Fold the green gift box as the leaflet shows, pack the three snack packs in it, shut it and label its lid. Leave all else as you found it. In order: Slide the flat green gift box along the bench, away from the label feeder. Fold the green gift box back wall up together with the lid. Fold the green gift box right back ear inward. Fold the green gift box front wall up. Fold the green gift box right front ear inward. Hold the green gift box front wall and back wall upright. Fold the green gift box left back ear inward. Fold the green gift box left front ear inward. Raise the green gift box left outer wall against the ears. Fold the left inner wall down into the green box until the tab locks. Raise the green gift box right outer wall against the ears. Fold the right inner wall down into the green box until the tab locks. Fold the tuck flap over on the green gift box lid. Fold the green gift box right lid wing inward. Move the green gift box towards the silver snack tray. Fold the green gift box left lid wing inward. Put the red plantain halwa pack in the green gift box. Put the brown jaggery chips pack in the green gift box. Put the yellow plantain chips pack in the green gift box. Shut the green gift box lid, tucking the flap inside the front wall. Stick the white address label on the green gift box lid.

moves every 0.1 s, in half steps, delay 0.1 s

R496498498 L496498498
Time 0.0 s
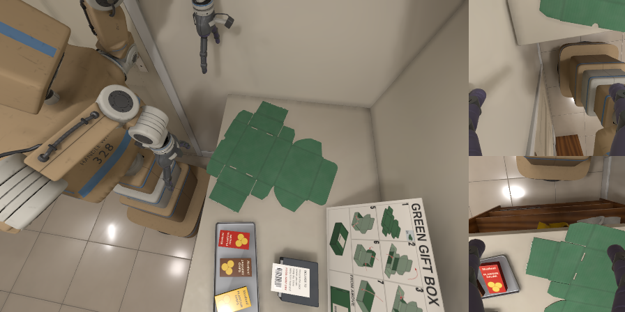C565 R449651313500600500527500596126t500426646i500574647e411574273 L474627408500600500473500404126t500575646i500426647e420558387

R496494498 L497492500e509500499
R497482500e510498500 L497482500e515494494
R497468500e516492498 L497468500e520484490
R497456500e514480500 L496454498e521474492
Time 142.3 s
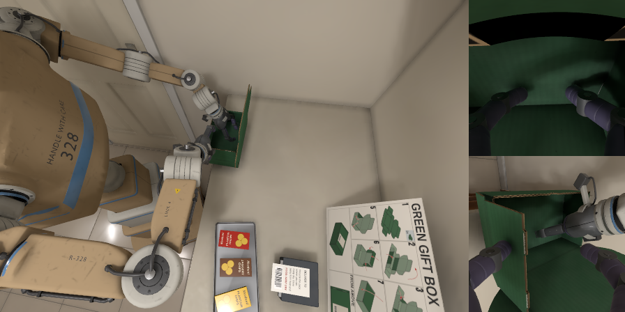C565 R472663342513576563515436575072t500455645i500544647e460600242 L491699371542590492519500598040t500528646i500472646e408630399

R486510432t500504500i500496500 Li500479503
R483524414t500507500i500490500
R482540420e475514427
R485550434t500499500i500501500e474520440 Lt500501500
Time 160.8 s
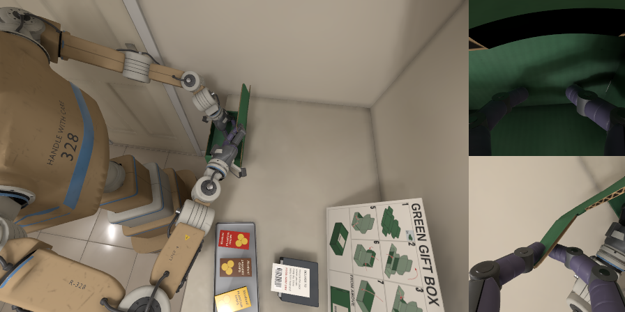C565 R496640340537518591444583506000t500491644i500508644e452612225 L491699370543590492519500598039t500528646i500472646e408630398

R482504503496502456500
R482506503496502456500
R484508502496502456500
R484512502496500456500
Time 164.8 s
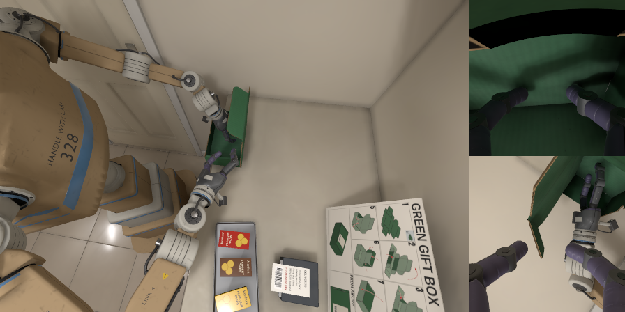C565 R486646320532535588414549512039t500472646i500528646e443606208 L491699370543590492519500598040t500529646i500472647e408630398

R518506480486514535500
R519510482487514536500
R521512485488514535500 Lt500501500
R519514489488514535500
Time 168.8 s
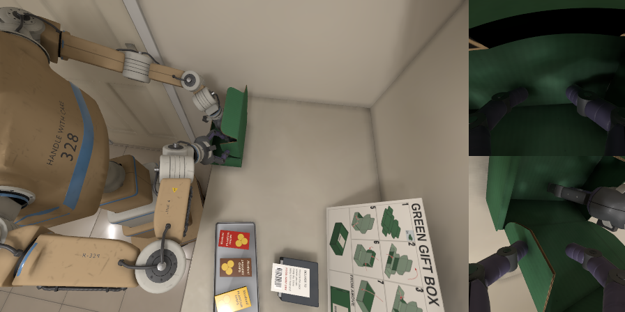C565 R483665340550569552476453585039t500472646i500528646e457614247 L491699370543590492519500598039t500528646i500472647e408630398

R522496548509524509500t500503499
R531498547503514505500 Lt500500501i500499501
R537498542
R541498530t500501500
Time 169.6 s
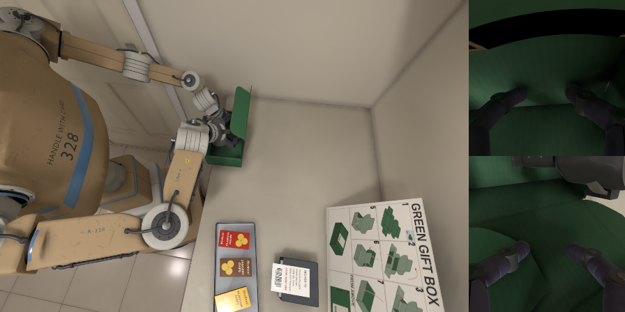C565 R496665353554570546495448585037t500473645i500528646e457613264 L491699370543590492519500598039t500527646i500471646e408630398

R442498470e500510473
R439498455t500498501
R449498446 Lt500502500i500501501
R458498444
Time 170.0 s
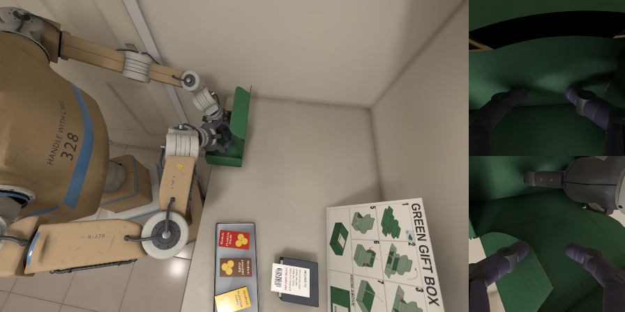C565 R487665347555569547494447585038t500472646i500528646e457615258 L491699370543590492519500598039t500528646i500472647e408630398

R463500448498500504500
R468510462490498514500
R474522474484494526500e510474507
R481530487480494531500e516460518
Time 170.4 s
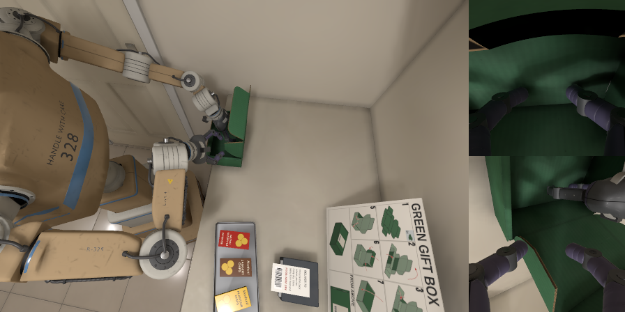C565 R479666337551573546496449586039t500472646i500528646e456617252 L491699370543590492519500598039t500529646i500472646e408630398

R486536490478496531500t500502499i500499500e514460530
R492536499473500521500t500501500e509462557
R496532505468506513500t500501500e504458585
R503526510463508507500t500504499i500494499e495454604
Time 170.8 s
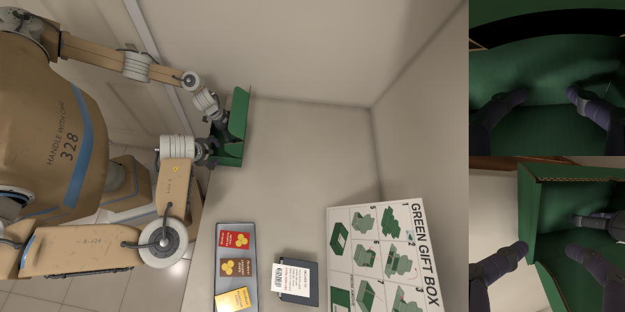C565 R476674334534587535502462593038t500473646i500527646e459609258 L491699370543590492519500598039t500528646i500472646e408630398

R505520511463506504500t500501500i500499500e486460601
R503512508477504502500t500499500e485478569
R500502503i500502501e493494525
Re499496506
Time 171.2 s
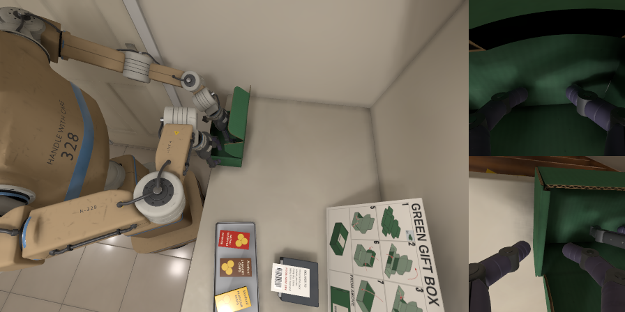C565 R477679336532594512507485599034t500474646i500525646e457602276 L491699370543590492519500598040t500528646i500472646e408630398

Lt500502501
hold
R498500501i500499500
R498508501t500506498i500489497 Li500501502
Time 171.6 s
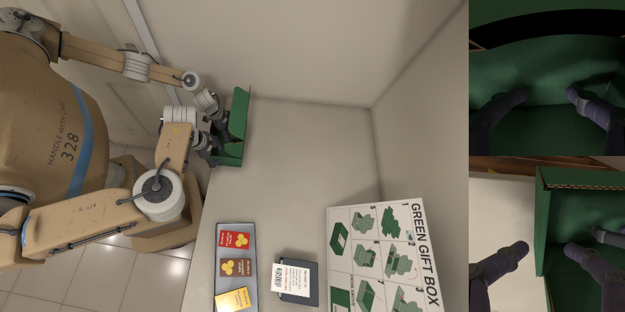C565 R477679335532594512508485599037t500473646i500526647e457601277 L491699370543590492519500598039t500528646i500472646e408630398

R498518501t500504500i500495500
R498522501t500503501e498502504
R500522500t500502500i500496499e500496503
R500522500t500514495i500478491
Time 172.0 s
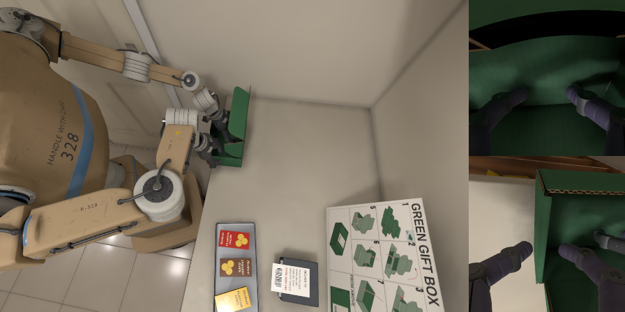C565 R477682336532594512508485599027t500477646i500521646e456602277 L491699370543590492519500598039t500528646i500472647e408630398

R497522500t500504500i500496500 L492512506
R497512500t500501502i500501503 L492482506504494502500
R498502501t500501500i500499501 L492448506504488502500
Rt500518493i500476488 L495418503500488497500t500499500i500501500
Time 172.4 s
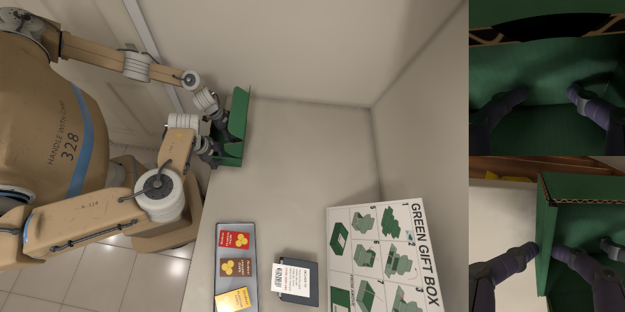C565 R477687336532594512508485599013t500483645i500513645e456604278 L490699370542591493517499599041t500529647i500472648e408630399

R495496493500498500500t500529484i500460473 L490410503500494493500i500500499
R503496466500496500500t500528483i500462472 L483412504500498490500t500499499
R510496439500494500500t500528484i500461472 L482418506500498490500i500499499
R514498424500492500500t500527484 L488448504
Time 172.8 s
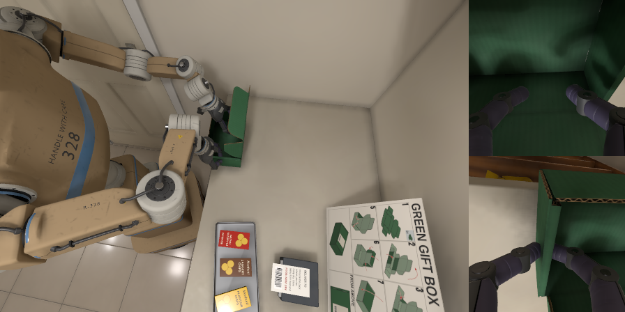C565 R478687333532594512506485599003t500488643i500508643e457604275 L489681372546588496512499599039t500529646i500473647e407631401

R516498420500492500500 L494476502
R515498421500492500500i500461471
R513498422500492500500 L497496500
R513498422500492500500
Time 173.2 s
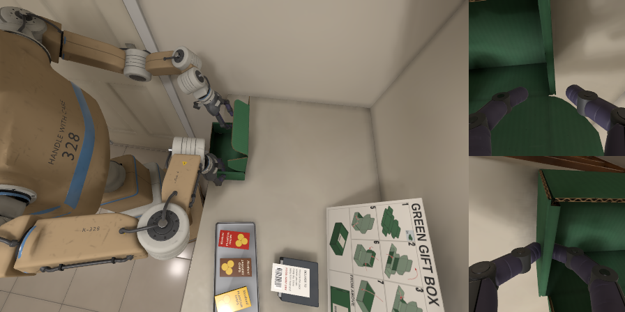C565 R481687317531594514500485599003t500488643i500508644e460603257 L488675372548587496511499599040t500528646i500472647e407631401

R513496422500492500500
R514496424500492500500e492490423
R515498425500492500500e488486428
R515498425500494500500
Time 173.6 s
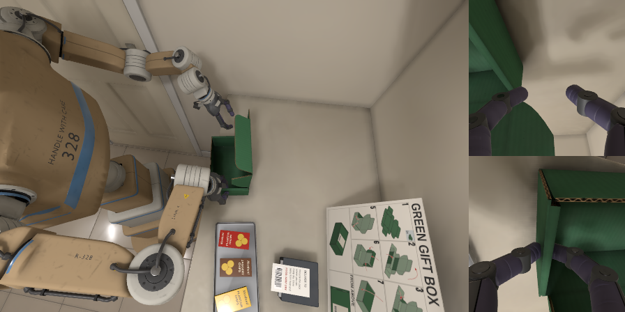C565 R484687301530594516494485599003t500488643i500508644e459602240 L488675372548588496511498599040t500528646i500472647e407631401

R512496430500494500500 L493498497502502499500
R506496457 L486498480511508492500
R500496486500498500500t500521489i500469480 L479496461522514487500
Rt500507497i500488495 L475496451527518486500
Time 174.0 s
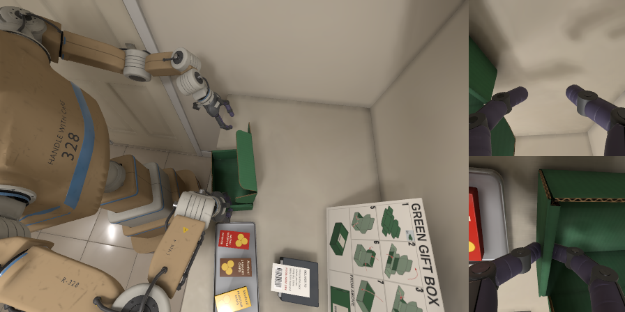C565 R487687287530594517490485598003t500488643i500508644e456600226 L488675372549587497512497599040t500528646i500472647e406632401

R497490502t500499500i500501500 L474496450528518485500
R498458501t500499500i500501500 L474498450527518483500
R498430501 L474498453526518484500
R497446502 L483496473516512491500
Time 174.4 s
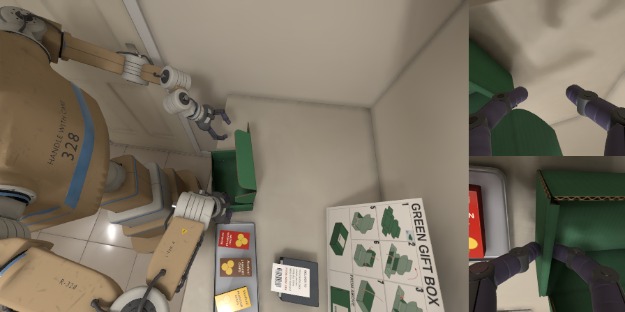C565 R488684287530594517490485598007t500486644i500510645e456598226 L483675360560580508524473593040t500528646i500472647e405634399

R498476501 L491496491
Ri500498499
Rt500501499
hold
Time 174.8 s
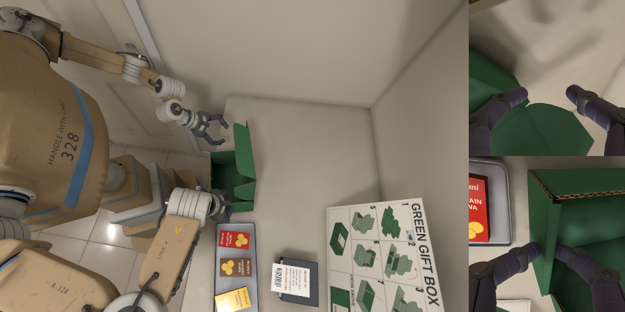C565 R488677287530594517490485598008t500486644i500511645e456595225 L481675356564577510528465590040t500528646i500472647e405633399

Ri500497498
R496496501
L496498505
L495498506
hold
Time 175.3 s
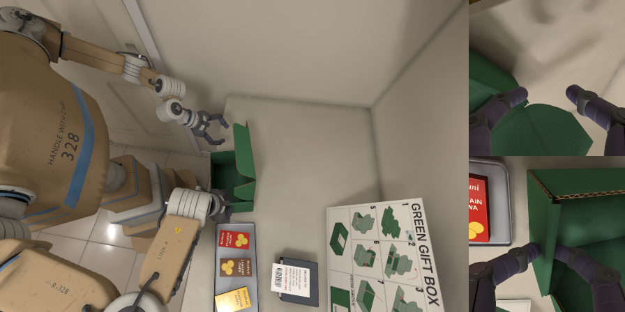C565 R487677287530594517490485598008t500486644i500510644e456595225 L481675357563577510528466590040t500528646i500472647e405633399

Ri500497498
hold
R497504502t500502499 L497496500
R497526502i500496499
R496544501
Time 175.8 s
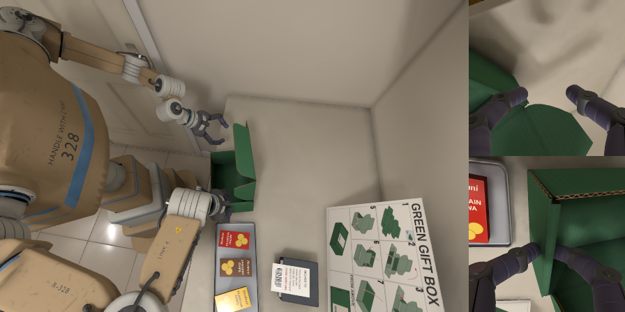C565 R488678287530594517490485598008t500486643i500510644e456595225 L481675357563577510528466590040t500528646i500472647e405634399

R496544501
R496532501t500491501i500509501
R497514502t500487502i500514502
R498502501t500487502i500515502
